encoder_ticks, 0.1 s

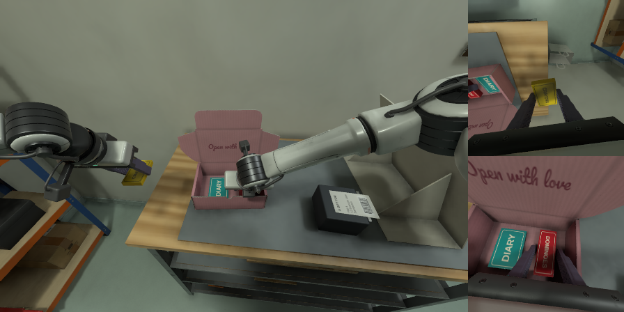R joints 100 13 -123 101 -121 60 -78, 529 -40 32, 50 0 -86, 0 -100 0, 56. L joints 123 64 -124 125 -109 64 65, 491 283 160, 50 1 -87, -1 100 1, 54. Torso joints 365. Base. Head 0 42. Camera 154 0 521, 74 0 -67, 0 -100 0
3184,2193,651,3198,674,2733,1166,56,3443,2780,632,3474,806,2779,2791,54,365,0,0,2048,2048,2527

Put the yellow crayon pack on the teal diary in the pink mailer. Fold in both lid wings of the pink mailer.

3236,2204,664,3221,725,2740,1144,56,3422,2701,647,3468,799,2780,2867,47,364,0,0,2048,2047,2527
